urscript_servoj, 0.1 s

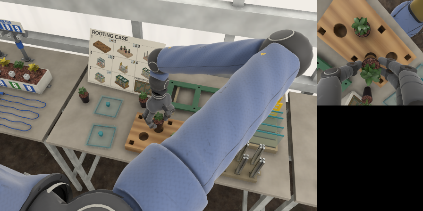R joints 93 31 -122 106 -60 -5 31, 690 -149 113, -1 0 -100, -66 75 0, 41, tips 0 -32 176, 15 30 178, -15 32 178. Torso joints 918. Base. Camera 31 -343 1111, 59 17 -79, 27 -96 -1
servoj([1.6194, 0.5374, -2.1212, 1.8451, -1.0554, -0.0955, 0.5468])
rq_move(187)
set_thumb([0.000, -0.032, 0.176])
set_index([0.015, 0.030, 0.178])
set_middle([-0.015, 0.032, 0.178])
set_torso([0.918])
set_base([0.000, 0.000, 0.0000])

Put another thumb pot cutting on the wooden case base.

servoj([1.6185, 0.5326, -2.1270, 1.8432, -1.0525, -0.0992, 0.5500])
rq_move(211)
set_thumb([0.000, -0.023, 0.174])
set_index([0.015, 0.024, 0.177])
set_middle([-0.015, 0.025, 0.177])
set_torso([0.915])
set_base([0.000, 0.000, 0.0002])
